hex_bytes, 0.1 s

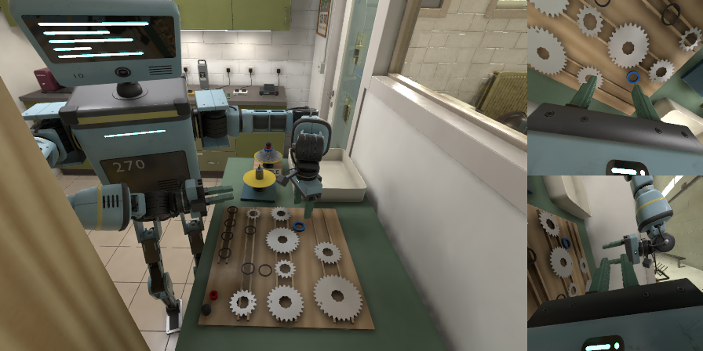R -99 461 597, 96 0 30, 0 -100 1, 20. L 127 508 588, 1 100 0, -31 0 95, 61. Base. Camera 688, 1 55 83, 100 -1 0

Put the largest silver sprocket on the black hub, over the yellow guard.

800800800800800800D187FD6D987A7E97F8775723800800800
